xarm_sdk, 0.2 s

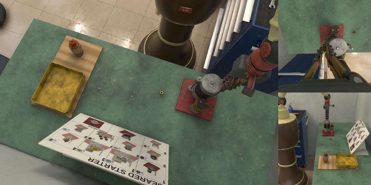R 570 203 1049, 1 0 -100, -9 -100 0, 11. Base. Camera 871 -75 1741, -27 -5 -96, -23 97 1
arm.set_servo_cartesian([569.6, 203.5, 1049.0, -179.8, -0.4, -5.0])
arm.set_gripper_position(68)
base.move(0.0, 0.0, 0.0)

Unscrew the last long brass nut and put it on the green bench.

arm.set_servo_cartesian([568.4, 203.7, 1050.1, -180.0, -0.4, -3.6])
arm.set_gripper_position(140)
base.move(0.2, 0.0, 0.0)
